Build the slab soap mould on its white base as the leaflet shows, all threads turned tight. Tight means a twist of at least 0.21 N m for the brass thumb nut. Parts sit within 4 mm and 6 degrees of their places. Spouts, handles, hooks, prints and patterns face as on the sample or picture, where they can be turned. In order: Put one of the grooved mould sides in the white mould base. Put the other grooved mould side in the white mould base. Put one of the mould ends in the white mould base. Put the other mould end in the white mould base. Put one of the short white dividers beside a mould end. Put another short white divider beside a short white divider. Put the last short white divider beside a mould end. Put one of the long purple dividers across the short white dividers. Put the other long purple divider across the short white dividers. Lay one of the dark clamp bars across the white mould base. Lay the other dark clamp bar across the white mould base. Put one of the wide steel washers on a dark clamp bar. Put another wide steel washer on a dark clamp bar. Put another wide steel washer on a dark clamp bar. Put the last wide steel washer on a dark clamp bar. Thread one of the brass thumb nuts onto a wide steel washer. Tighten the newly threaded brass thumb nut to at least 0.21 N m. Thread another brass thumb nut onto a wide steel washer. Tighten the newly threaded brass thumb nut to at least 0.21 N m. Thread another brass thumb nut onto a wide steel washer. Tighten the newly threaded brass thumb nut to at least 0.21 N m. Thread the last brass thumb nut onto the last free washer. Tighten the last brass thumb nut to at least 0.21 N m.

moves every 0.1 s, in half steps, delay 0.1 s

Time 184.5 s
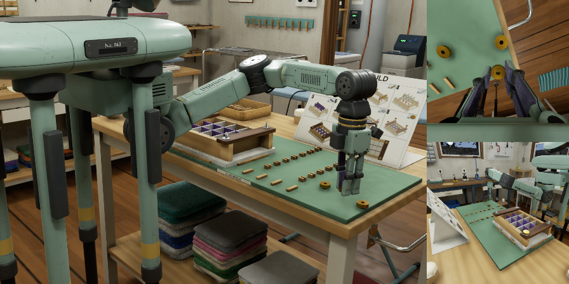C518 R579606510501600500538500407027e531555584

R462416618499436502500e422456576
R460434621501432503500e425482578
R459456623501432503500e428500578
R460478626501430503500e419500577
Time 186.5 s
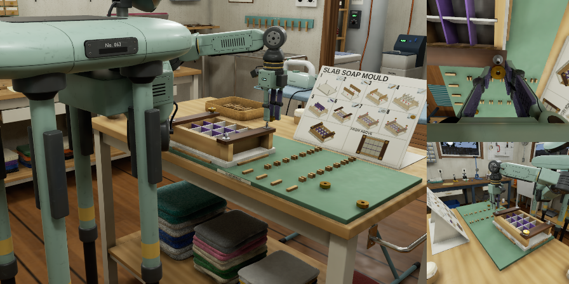C518 R546592611500600500572500569027e459547626

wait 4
R499500502
R497502505
R492502509
R488502511
R489502510
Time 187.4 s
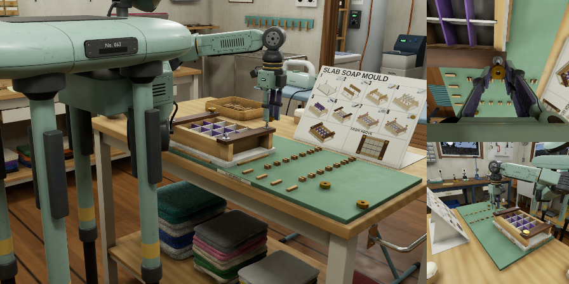C518 R546592611500600500572500569027e458548627

R491502506
R495506504
R499508502
R500508500
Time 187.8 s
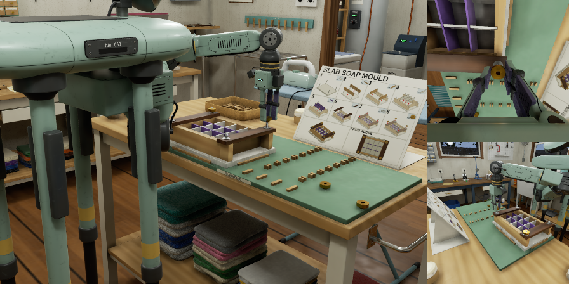C518 R544593613500600500572500569027e456548627

R501506498
R500504500
R500502500
hold
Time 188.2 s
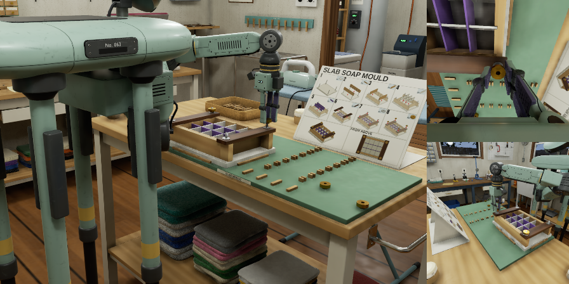C518 R544594613500600500572500569027e456549627

hold
R500506500
R500512500e500512504
R500516500
R500514500500504500500
